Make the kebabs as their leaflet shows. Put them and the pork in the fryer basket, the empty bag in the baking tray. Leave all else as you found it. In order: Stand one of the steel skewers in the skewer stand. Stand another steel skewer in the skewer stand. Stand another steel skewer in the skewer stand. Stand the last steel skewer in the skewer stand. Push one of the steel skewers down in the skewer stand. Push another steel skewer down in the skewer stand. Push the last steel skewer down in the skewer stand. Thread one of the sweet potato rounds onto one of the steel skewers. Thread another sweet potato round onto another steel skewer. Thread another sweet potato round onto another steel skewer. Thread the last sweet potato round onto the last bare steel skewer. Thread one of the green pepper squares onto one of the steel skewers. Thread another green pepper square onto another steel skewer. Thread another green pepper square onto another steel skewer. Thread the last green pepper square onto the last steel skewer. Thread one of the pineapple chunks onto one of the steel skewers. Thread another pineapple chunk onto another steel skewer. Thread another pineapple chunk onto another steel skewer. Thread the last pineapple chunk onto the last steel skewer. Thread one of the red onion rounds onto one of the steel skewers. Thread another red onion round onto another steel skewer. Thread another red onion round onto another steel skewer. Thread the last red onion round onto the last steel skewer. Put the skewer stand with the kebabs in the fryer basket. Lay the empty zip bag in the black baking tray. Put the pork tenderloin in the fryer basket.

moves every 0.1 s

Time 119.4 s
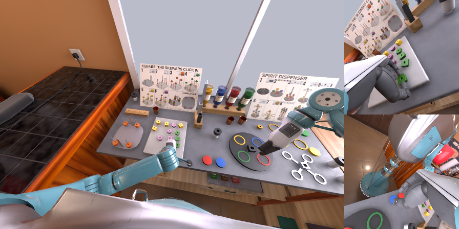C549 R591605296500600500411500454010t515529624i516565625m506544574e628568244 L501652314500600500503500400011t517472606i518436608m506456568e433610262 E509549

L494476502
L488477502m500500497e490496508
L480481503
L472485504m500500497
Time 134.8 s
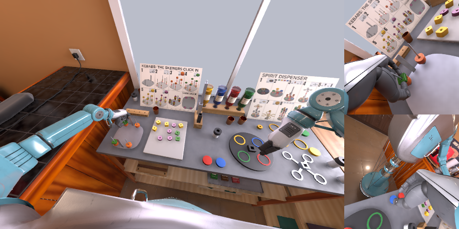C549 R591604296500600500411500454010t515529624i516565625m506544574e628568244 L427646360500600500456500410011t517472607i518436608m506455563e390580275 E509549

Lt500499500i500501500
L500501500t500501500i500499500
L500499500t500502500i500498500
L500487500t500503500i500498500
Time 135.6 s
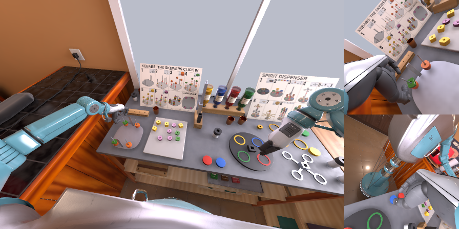C549 R591604296500600500411500454010t515529624i516565625m506544574e628568244 L427633360499600501456500410024t516481607i517426607m506456566e385574275 E509549

L510481498499501499500t500503500m500500506
L520490496m500499504
L530497495500502500500m500499503
L542501493500504500500
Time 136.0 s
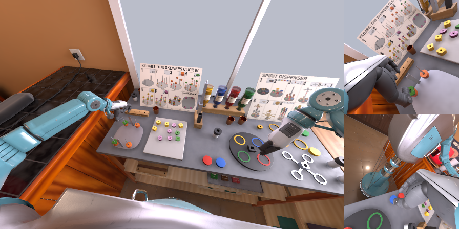C549 R591604296500600500411500454010t515529624i516565625m506544574e628568244 L435628359500600500455500411029t516484607i516423607m506456573e386574276 E509549

L550501491500504500500
L554502490500504500500
L554505490500504500500
L554509490500504500500
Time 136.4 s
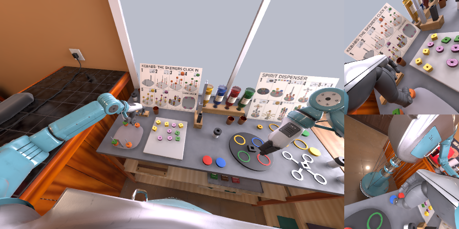C549 R591604296500600500411500454010t515529624i516565625m506544574e628568244 L457629355500600500449500414029t516484607i516423607m506456574e395581281 E509549

L553512490500504500500
L553514490500505500500
L552515490500505500500
L552516490500504499500
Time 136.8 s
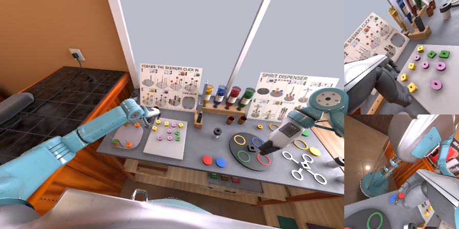C549 R591604296500600500411500454010t515529624i516565625m506544574e628568244 L480635351500600500444500417029t516484607i516423607m506456574e409589285 E509549

L552515490500504499500
L552515491500504500500
L551514491501504500500
L542512492501503500500
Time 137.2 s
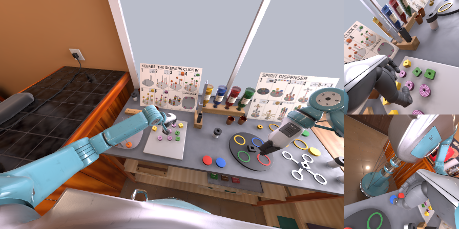C549 R591604296500600500411500454010t515529624i516565625m506544574e628568244 L502641347500600500439500421029t516484607i516423607m506456574e426595288 E509549

L531509494500503500500e523502503
L516505497e512499503
L505501499
L500500500
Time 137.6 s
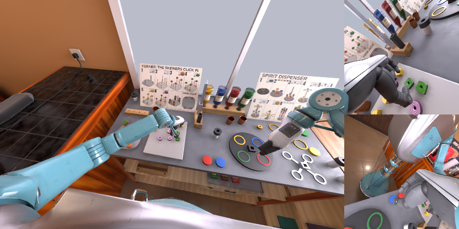C549 R591605296500600500411500454010t515529624i516565625m506544574e628568244 L510644345500600500437500422029t516484607i516423607m506456574e433596289 E509549

L500500500
hold
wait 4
L499507500500497500500t501496499i501505500
L498514499500495500500
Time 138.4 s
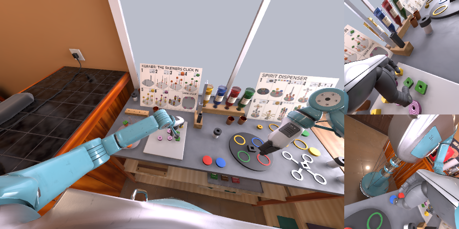C549 R591605296500600500411500454010t515529624i516565625m506544574e628568244 L510646345500600500439500421026t516482607i516425607m506456574e433596288 E509549

L499519499500494500500t501495499i501505500
L499519499501495500500t500496500i500505500
L500515500501497500500t500497500i500505500
L500510500i500505500
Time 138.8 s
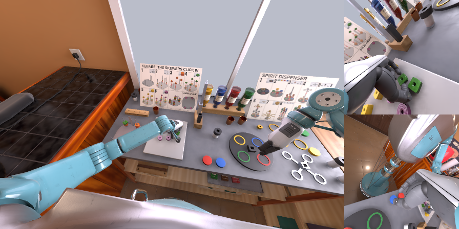C549 R591605296500600500411500454010t515529624i516565625m506544574e628568244 L510653345500600500444500417018t516478606i517431607m506456574e435599285 E509549

Lt501498500i501505500
Lt501497500i501505500
Lt501496500
Lt500496500i500504500
L500501500t500499500i499500500
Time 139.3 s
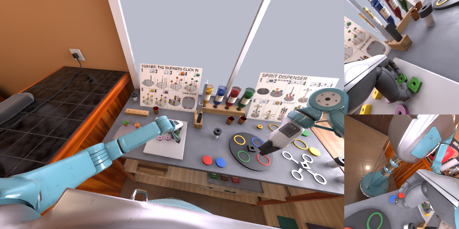C549 R591605296500600500411500454010t515529624i516565625m506544574e628568244 L510653345500600500444500417012t517474607i518437607m506456574e435599285 E509549

Lt500499499i500502499
Lt500496498i501504498m500500497
Lt500494498i501506498
Li501506498m500500497
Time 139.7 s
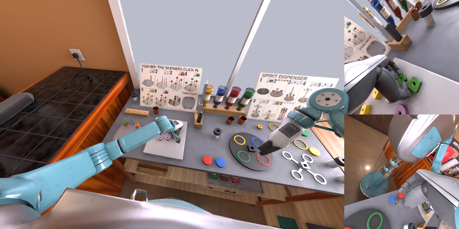C549 R591605296500600500411500454010t515529624i516565625m506544574e628568244 L510653345500600500444500417010t517472606i518437607m506456571e435599285 E509549

L500499500t500494498i501508497m500500497
L499491500m500500497
L499482500m500500497
L495477501m500500497
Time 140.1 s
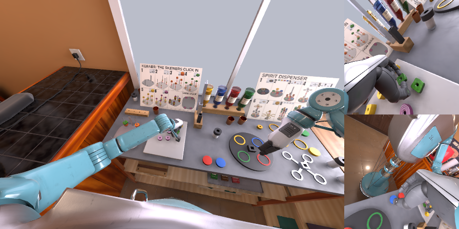C549 R591605296500600500411500454010t515529624i516565625m506544574e628568244 L509649345500600500444500417009t517471606i518437608m506456568e434598286 E509549

L490478502500499500500
L483482504m500500497
L476486505499498500500
L465488507499498500500
